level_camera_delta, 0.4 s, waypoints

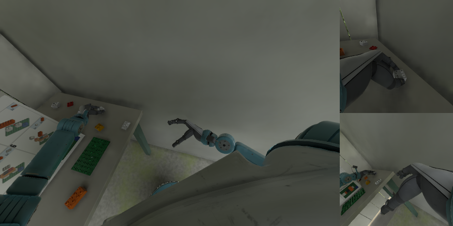R 12 481 230, -93 34 -17, -16 5 99, 96, tips 15 -12 123, 21 106 124, 4 106 125. L -417 537 408, 38 68 62, 85 0 -52, 14, tips 15 -26 124, 17 -66 126, 7 -44 67. Base. Camera 558, 0 81 58, 100 0 0

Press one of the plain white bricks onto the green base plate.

R500500500500501500500 L510470460500502500486t502477493i502524491m500500496 B500500500
